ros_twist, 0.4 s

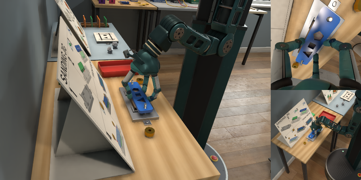R 315 -255 38, 0 0 -100, -47 88 0, 55, tips 0 -43 152, 28 16 150, -28 16 150. Base. Camera 949 -176 432, -85 -14 -51, -21 97 9

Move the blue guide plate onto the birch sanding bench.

twist: {linear: {x: 0.000, y: 0.000, z: 0.021}, angular: {x: 0.00, y: 0.00, z: 0.00}}
gripper: {position: 0.040}
thumb: {thumb_x: 0.000, thumb_y: 0.000, thumb_z: 0.000}
index: {index_x: 0.005, index_y: -0.008, index_z: 0.002}
middle: {middle_x: -0.004, middle_y: -0.009, middle_z: 0.002}
cmd_vel: {linear: {x: 0.000, y: 0.000}, angular: {z: 0.000}}
